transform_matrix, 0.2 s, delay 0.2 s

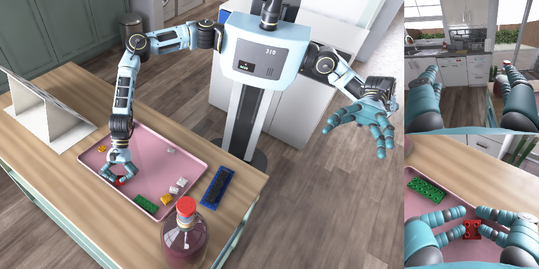R 652 -352 811, 65 21 -73, 30 -95 0, 12, tips 19 -16 107, 19 13 107, -19 18 109, -19 -18 109. L 528 291 1214, 95 -30 -7, -30 -95 -6, 112, tips 19 66 131, 19 -66 131, -19 -66 131, -19 66 131. Base. Camera 1054 50 1660, -65 -17 -74, -32 94 6
right matrix: 0.698 0.302 0.650 0.652 0.222 -0.953 0.205 -0.352 0.681 0.001 -0.732 0.811; gripper: 0.012; thumb: 0.019 -0.016 0.107; index: 0.019 0.013 0.107; middle: -0.019 0.018 0.109; ring: -0.019 -0.018 0.109
left matrix: 0.051 -0.305 0.951 0.528 -0.076 -0.951 -0.301 0.291 0.996 -0.057 -0.072 1.214; gripper: 0.112; thumb: 0.019 0.066 0.131; index: 0.019 -0.066 0.131; middle: -0.019 -0.066 0.131; ring: -0.019 0.066 0.131
base: 0.000 0.000 0.000

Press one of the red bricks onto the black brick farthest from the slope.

right matrix: 0.704 0.278 0.654 0.648 0.204 -0.961 0.189 -0.330 0.680 0.001 -0.733 0.842; gripper: 0.011; index: 0.019 0.012 0.106; middle: -0.019 0.011 0.106; ring: -0.019 -0.012 0.106
left matrix: 0.052 -0.305 0.951 0.529 -0.076 -0.951 -0.301 0.291 0.996 -0.057 -0.073 1.214
